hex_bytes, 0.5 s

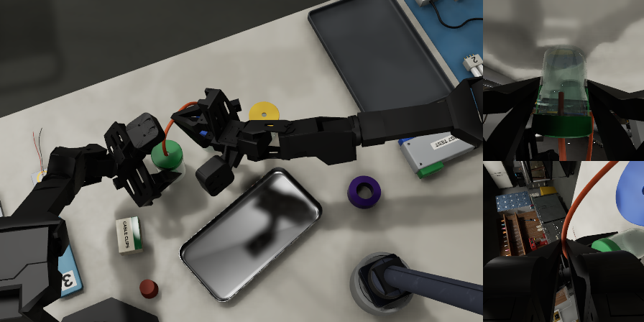R -108 817 419, -87 35 35, 26 93 -26, 4. L -130 919 384, 62 71 34, -48 0 88, 51. Camera 959, 0 92 39, 100 0 0

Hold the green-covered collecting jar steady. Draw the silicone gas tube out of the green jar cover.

8955246E48317FC816FFF8008008008008008005F3
